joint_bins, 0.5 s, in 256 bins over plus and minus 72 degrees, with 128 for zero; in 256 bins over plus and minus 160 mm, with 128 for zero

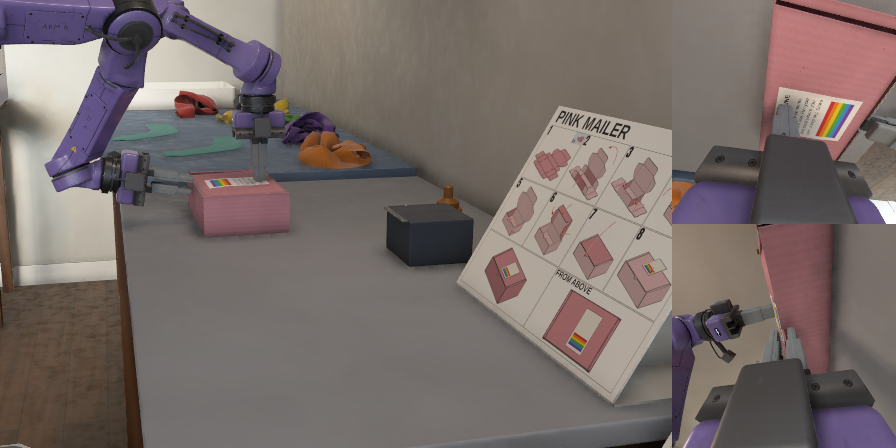R joints 94 -10 35 112 -33 134 12, 447 -11 75, 99 1 -17, -17 0 -99, 12. L joints 96 -2 59 53 -43 -82 -16, 589 -8 88, 1 0 -100, -100 -2 -1, 0. Torso joints 752. Base. Camera 304 -1638 401, 25 94 -24, 97 -26 1

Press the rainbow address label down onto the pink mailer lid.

127 128 128 127 128 127 128 32 135 135 124 152 124 137 138 0 128 128 128 128
